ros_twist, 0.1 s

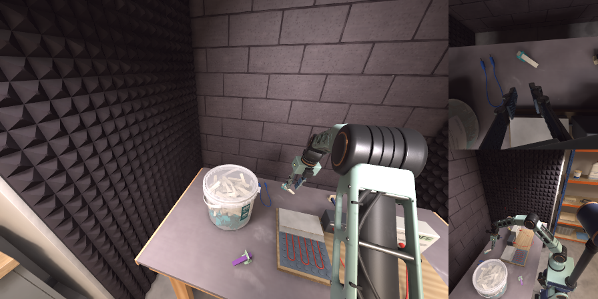R 663 -30 121, 22 11 -97, 20 -98 -7, 32. Base. Camera 7 159 658, 84 23 -49, 26 -96 0

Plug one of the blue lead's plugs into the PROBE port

twist: {linear: {x: 0.119, y: 0.234, z: -0.065}, angular: {x: 0.04, y: 0.00, z: 0.16}}
gripper: {position: 0.032}
cmd_vel: {linear: {x: 0.000, y: 0.000}, angular: {z: 0.00}}
